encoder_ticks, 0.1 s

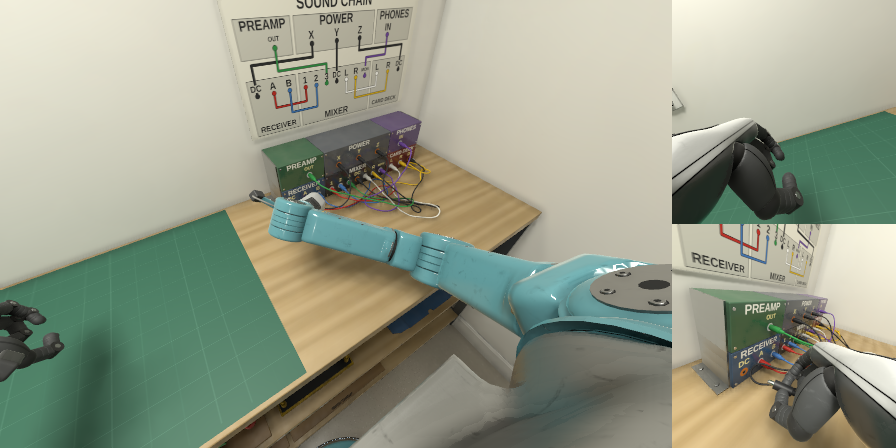R joints 49 25 -50 98 -6 -101 122, 606 -233 55, 53 7 -84, 26 -96 9, 0, tips 18 38 105, 19 57 107, 7 45 63. L joints 31 54 -31 130 17 -69 78, 525 242 119, 38 -28 -88, -90 -32 -29, 12, tips 17 -28 107, 17 -66 108, 6 -44 74. Torso joints 273. Base. Head -33 45. Camera 150 -45 510, 59 -39 -71, -55 -84 0
2608,2334,1480,3163,1979,896,3437,0,18,38,105,19,57,107,7,45,63,2398,2660,1694,3530,2238,1263,2933,12,17,-28,107,17,-66,108,6,-44,74,273,0,0,2048,1672,2560

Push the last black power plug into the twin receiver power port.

2650,2236,1487,2988,1927,852,3500,0,22,63,87,25,33,88,7,45,63,2397,2661,1695,3531,2239,1264,2934,12,17,-28,107,17,-66,108,6,-44,74,273,0,0,2048,1670,2560
